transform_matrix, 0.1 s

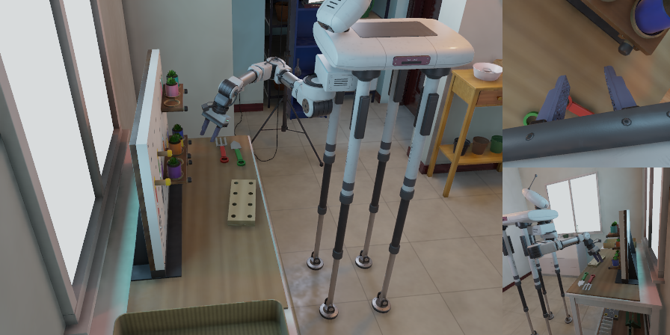R 695 -33 152, 42 10 -90, 72 -64 26, 46. Base. Camera 669 1679 1116, -8 -83 -55, -100 9 0
matrix: 0.550 0.723 0.418 0.695 0.763 -0.639 0.101 -0.033 0.340 0.264 -0.903 0.152; gripper: 0.046
base: 0.000 0.000 0.000

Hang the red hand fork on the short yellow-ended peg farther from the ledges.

matrix: 0.475 0.815 0.331 0.679 0.850 -0.523 0.067 -0.044 0.228 0.249 -0.941 0.140
